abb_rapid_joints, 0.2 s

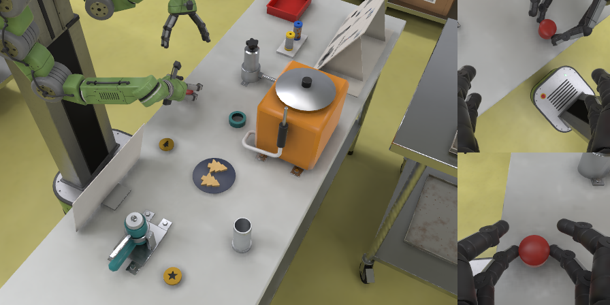R joints -14 -16 24 93 80 -100 50, 401 79 50, 4 78 -62, 100 -5 0, 54, tips 18 -35 146, 18 35 147, -18 26 150, -18 -25 150. L joints 29 -43 48 119 144 158 149, 335 197 138, 27 -41 -87, -68 -73 13, 126, tips 18 74 147, 18 -74 147, -18 -74 147, -18 74 147. Torso joints 771. Base. Camera 1018 -895 1187, -26 55 -80, 90 43 0
T_ROB_R: MoveAbsJ [-14.4,-15.8,23.7,93.2,79.9,-100.4,50.2], vmax, fine, tool0;
T_ROB_R: g_MoveTo 53.8;
T_ROB_R: Set_thumb [18.4,-35.3,146.5];
T_ROB_R: Set_index [18.4,34.5,146.5];
T_ROB_R: Set_middle [-18.4,25.6,150.3];
T_ROB_R: Set_ring [-18.4,-25.4,150.4];
T_ROB_L: MoveAbsJ [28.6,-42.7,47.8,118.6,144.2,157.9,148.5], vmax, fine, tool0;
T_ROB_L: g_MoveTo 126.1;
T_ROB_L: Set_thumb [18.4,74.0,146.6];
T_ROB_L: Set_index [18.4,-74.1,146.5];
T_ROB_L: Set_middle [-18.4,-74.1,146.5];
T_ROB_L: Set_ring [-18.4,74.1,146.5];
Set_torso [770.5];
Set_base [0.0,0.0,0.0];

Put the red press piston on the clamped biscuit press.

T_ROB_R: MoveAbsJ [-11.2,-19.4,28.1,98.8,78.6,-101.8,58.7], vmax, fine, tool0;
T_ROB_R: g_MoveTo 54.2;
T_ROB_R: Set_thumb [18.4,-35.4,146.5];
T_ROB_R: Set_index [18.4,35.5,146.6];
T_ROB_R: Set_middle [-18.4,13.9,147.9];
T_ROB_R: Set_ring [-18.4,-14.0,148.2];
Set_base [0.0,0.1,0.0];
